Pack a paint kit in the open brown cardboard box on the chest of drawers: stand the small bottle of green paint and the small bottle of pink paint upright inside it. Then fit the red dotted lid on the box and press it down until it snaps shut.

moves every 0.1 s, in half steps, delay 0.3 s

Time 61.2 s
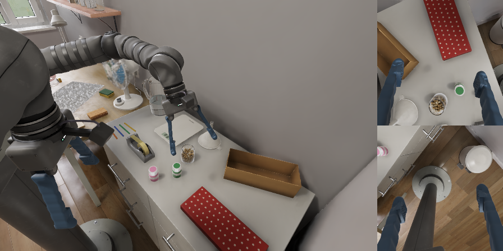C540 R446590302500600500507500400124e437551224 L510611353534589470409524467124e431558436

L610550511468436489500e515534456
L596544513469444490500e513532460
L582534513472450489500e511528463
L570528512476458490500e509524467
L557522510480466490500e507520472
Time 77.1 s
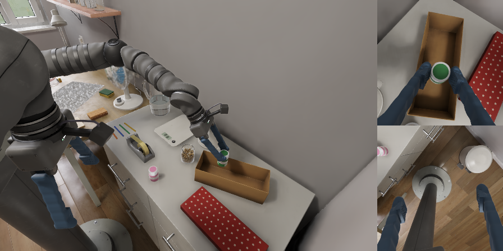C540 R446590303500600500507500400124e437551223 L535630362556579477462500407033e435562428

L500516500
L500534500
L500566500
L500588500
L500600500
L500592500
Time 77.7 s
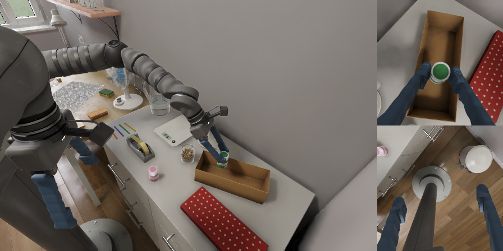C540 R446590302500600500507500400124e437551223 L535633362556579477462500407033e435564428

L501568498
L500540500500500500516
L500518500
hold
hold
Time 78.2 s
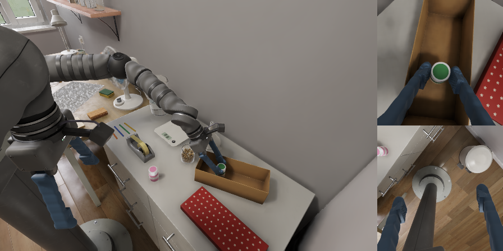C540 R446590302500600500507500400124e437551223 L535651362556579477462500407033e436575426

hold
hold
L495482502e499480506
L488460503
L466430506503502504500
L441412507505506509500
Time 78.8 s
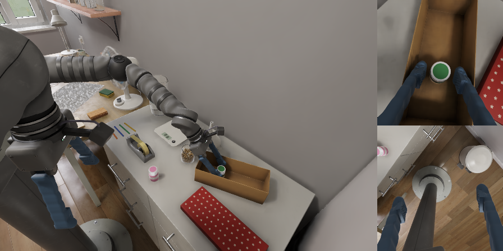C540 R446590302500600500507500400124e437551223 L535653362556579477462500407049e436576426

L411410505506510514500
L389420504508512520511
L370442501509512522500
L361460501511512523500
L353480500511512523500e467438540
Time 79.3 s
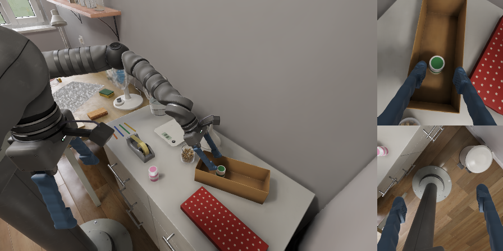C540 R446590302500600500507500400124e437551223 L529642363554581477461500408049e433564432

L352494499512514521500e471446533
L352508499512514521500
L352522499511514523500
L357536497511512523500
L368546496512512521500
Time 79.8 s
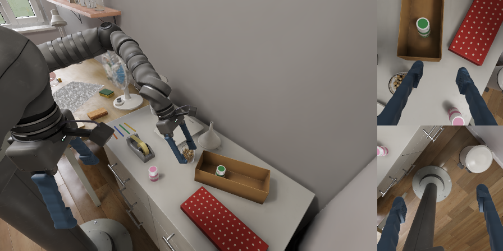C540 R446590302500600500507500400124e437551223 L500631363540589479452500412060e427550442

L397552497511510519500
L432548498509508513500
L465534499
L485518499
hold
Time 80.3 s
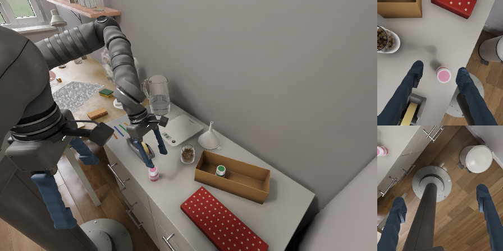C540 R445590302500600500507500400124e437551223 L472638362525595484445500417060e424547445

L498502499
hold
hold
L501510498
L503522499
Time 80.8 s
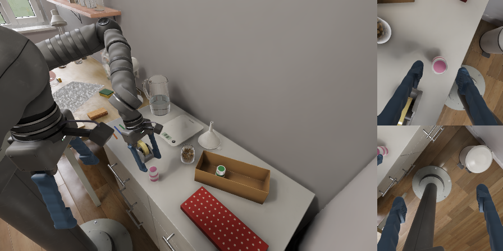C540 R446590302500600500507500400124e437551223 L467642362522596485443500418060e425548444

L504540497
L504552497
L504554495
L504544497e510522489
L504528497
hold
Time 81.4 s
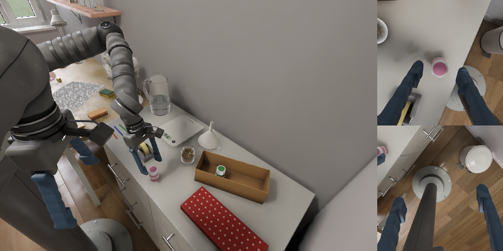C540 R446590302500600500507500400124e437551223 L468648362521597485443500418060e427552443

hold
L500500500500500500471
hold
hold
hold
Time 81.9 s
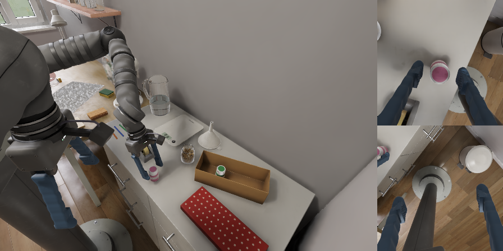C540 R446590302500600500507500400124e437551223 L468654361522597485443500418060e428555441

hold
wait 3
L504486500
L513468502
L540444504500496500500
L567428508500492500500
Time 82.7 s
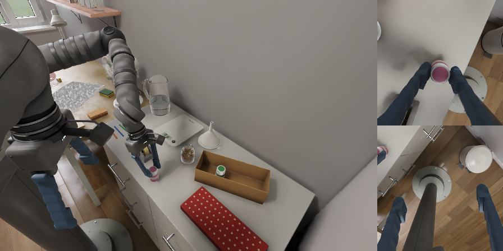C540 R446590302500600500507500400124e437551223 L468654361522597485443500418033e428555441

L593424510499488502500
L610426511500486500500
L619434511500486500500
L624440514500486500500
L629448514500486500500
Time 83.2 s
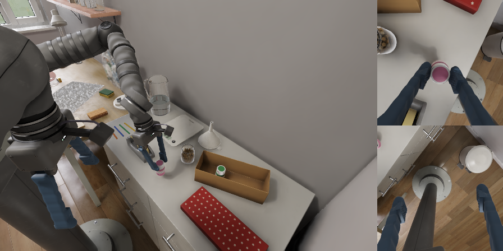C540 R446590302500600500507500400124e437551223 L478643362522597486446500416033e427550441

L631456515501486498500
L632468513499486497500
L624482514499486497500
L597500511501488498500
L565514507501492498500
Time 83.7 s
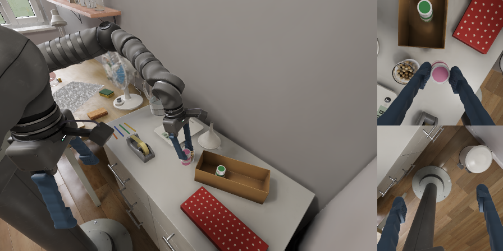C540 R446590303500600500507500400124e437551224 L503631365522597488455500411033e431549430

L534516503
hold
L505504503501498498500
L502500501501498498500
L500500500
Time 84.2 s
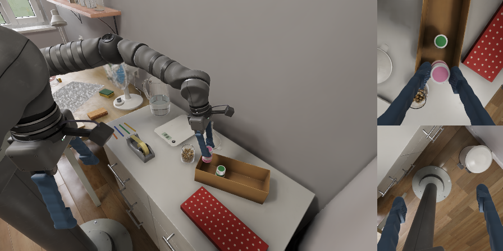C540 R446590302500600500507500400124e437551224 L521630367523597490461499408033e436556417

hold
hold
L500514500
L500532500
L500564500
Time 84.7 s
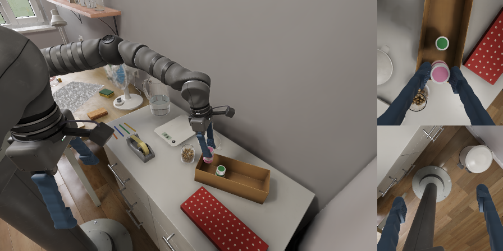C540 R446590302500600500507500400124e437551223 L523631367524597490462500407033e436556417

L500590500
L500600500
L500594500
L500566500
L500540500500500500516
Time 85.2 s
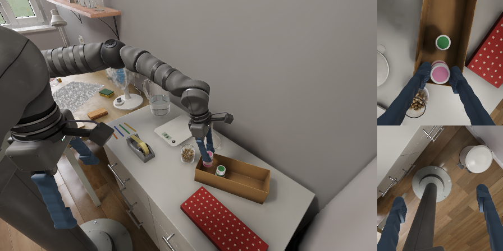C540 R446590302500600500507500400124e437551223 L523639367524597490462500407033e437561417

hold
hold
hold
hold
hold
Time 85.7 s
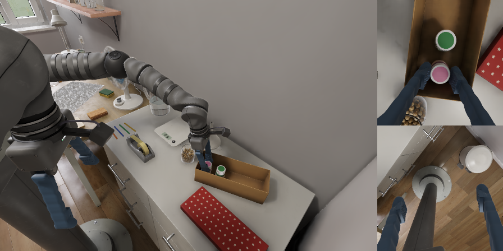C540 R446590302500600500507500400124e437551223 L523652367524597490462500407036e438569416

L498482499
L496458498498502499500
L496422485496506494500
L496400467495514488500
L500406431493520483500
L504432400490526480500
